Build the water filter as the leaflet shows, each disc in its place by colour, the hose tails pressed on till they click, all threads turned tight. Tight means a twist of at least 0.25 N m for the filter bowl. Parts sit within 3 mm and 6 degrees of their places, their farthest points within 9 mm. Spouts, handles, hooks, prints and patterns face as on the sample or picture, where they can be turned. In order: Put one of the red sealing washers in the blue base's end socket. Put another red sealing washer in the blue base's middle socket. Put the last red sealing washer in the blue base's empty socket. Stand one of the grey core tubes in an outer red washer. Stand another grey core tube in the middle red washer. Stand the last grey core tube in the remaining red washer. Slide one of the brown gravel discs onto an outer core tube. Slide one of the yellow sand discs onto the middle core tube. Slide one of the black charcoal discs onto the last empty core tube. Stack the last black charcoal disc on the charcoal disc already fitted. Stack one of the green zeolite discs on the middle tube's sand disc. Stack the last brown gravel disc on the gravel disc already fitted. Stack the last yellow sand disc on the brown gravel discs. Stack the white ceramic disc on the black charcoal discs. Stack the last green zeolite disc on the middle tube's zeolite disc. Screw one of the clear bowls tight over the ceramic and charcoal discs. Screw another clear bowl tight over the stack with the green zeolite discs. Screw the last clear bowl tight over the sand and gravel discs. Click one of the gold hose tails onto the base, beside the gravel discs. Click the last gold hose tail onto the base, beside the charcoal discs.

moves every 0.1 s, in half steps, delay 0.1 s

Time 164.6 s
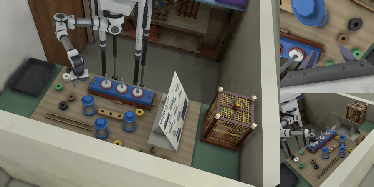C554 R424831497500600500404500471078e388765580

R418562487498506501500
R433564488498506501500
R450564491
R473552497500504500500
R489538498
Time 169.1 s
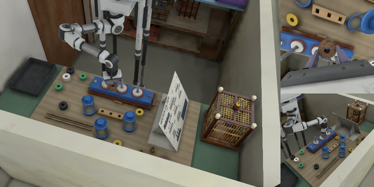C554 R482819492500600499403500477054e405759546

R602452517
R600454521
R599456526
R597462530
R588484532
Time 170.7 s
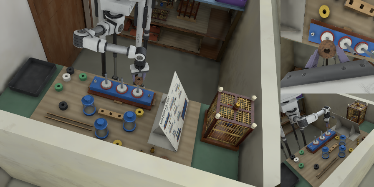C554 R521814503500600500403500477054e431752524

R500560500
R500568500
R503570500
R502570499
R500566500
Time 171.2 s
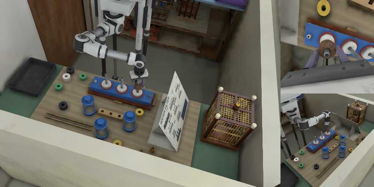C554 R521831503500600500403500476054e432759521

R500546500
R500524500500500500518
R500508500
hold
hold
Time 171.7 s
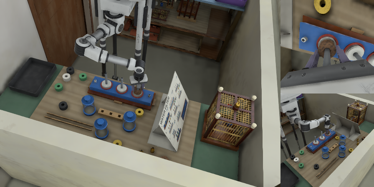C554 R521840503500600500403500477054e433763520

hold
hold
hold
hold
R499482498
R501466492
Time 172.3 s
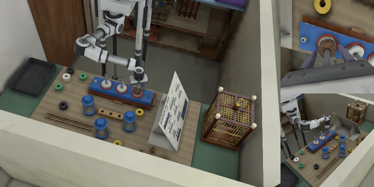C554 R521838503500600500403500477072e432762521

R505466462
R510480430500500500506
R512502412e528522481
R513522403
R513538406
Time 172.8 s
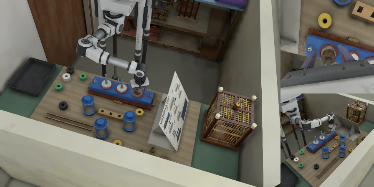C554 R523835486500600500403500477078e438764517

R512548412
R510554430
R506558449
R505550472
R502536489
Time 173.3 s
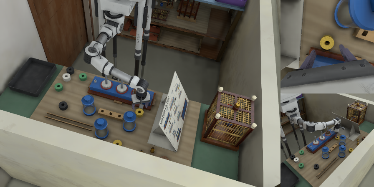C554 R525849470500600500403500477078e446773513

R500520497
R500506500
hold
hold
hold
hold
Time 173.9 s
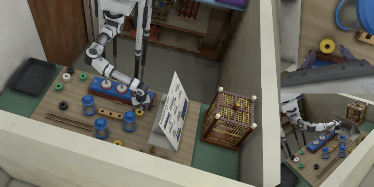C554 R526851469500600500403500477078e447774513

R500508500
R499518498
R499528498
R500532500
R501528502
R500520500
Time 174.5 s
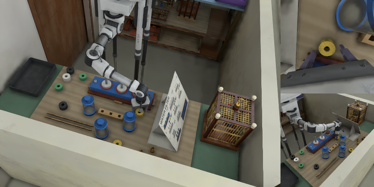C554 R525857469500600500403500476078e447778512

R500510500
R500504500
hold
R500500500500500500473
hold
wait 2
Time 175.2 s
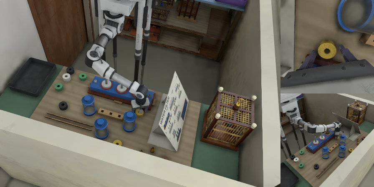C554 R526859469500600500403500476078e447778512

hold
hold
hold
hold
R500480500
R498456501
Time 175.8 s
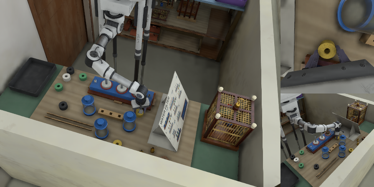C554 R525859469500600500403500476055e447778512

R496428505
R491410511
R482400523
R472404537
R464410547
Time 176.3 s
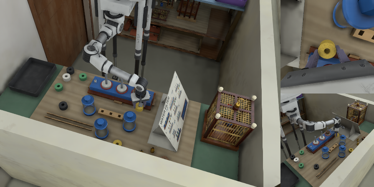C554 R523840472500600500403500477055e443768514

R457418554
R451426563
R448432568
R445438572
R442444574
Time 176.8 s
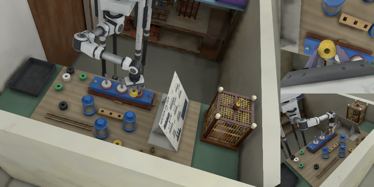C554 R511818488500600499403500477055e425753528

R442450577
R442456577e438482565
R444474573e443494562
R450496561501500502500
R470516538
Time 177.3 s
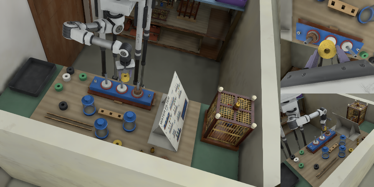C554 R497807505500600499403500477054e412749541

R489526515
R498520504
hold
hold
hold
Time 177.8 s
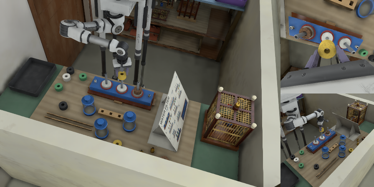C554 R493811510500600500403500477054e408750545

R500504497
R500512497
R502520499
R500528500
R500546500
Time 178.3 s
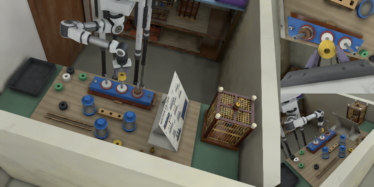C554 R493814510500600500403500477054e408752544

R500562500
R500568500
R500568500
R500570500
R501566502
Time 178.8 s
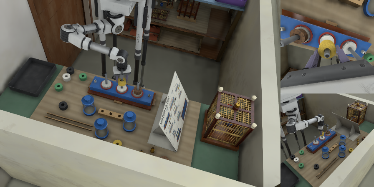C554 R493831510500600500403500477054e408759541

R501546502
R500524500500500500518
R500508500
R500502500
hold
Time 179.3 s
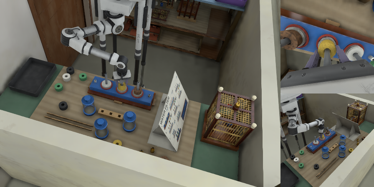C554 R493840510500600500403500477054e409762540

hold
hold
hold
hold
R500480500
R500456500500500500506e494488509
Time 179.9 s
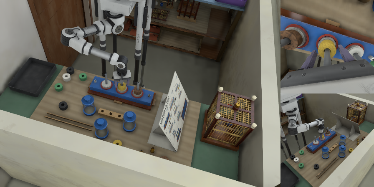C554 R493838510500600500403500477072e409761540

R500426500e493474515
R494408499e493460522
R475402493
R453412484
R426444474
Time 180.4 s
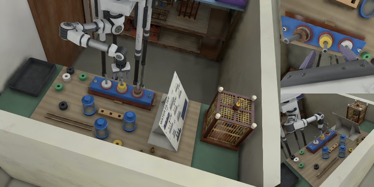C554 R490818509500600500403500477078e407754545

R405478469
R396508465500500500500
R396524463
R400534465
R401540466
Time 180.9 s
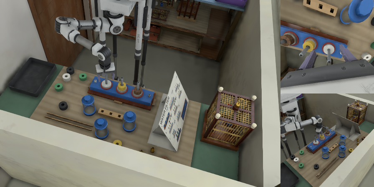C554 R465816500500600500403500477078e397756559

R401542466
R401542466
R401542466
R401544466
R401542466
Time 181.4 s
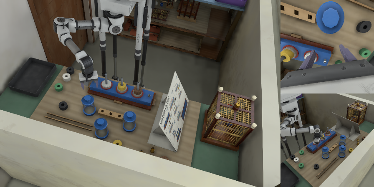C554 R439827492500600501403500476078e391764569

R403542465
R401542466498500501500
R403542465
R401542466
R406542466
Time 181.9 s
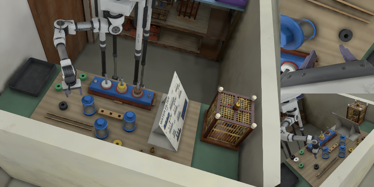C554 R414839483500600500403500476078e389772571

R413544470
R428546474
R454542483
R479532490
R495520496
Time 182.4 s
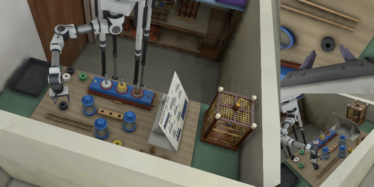C554 R396851476500600501403500476078e390779567

hold
hold
R500498500
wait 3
R501498502
hold
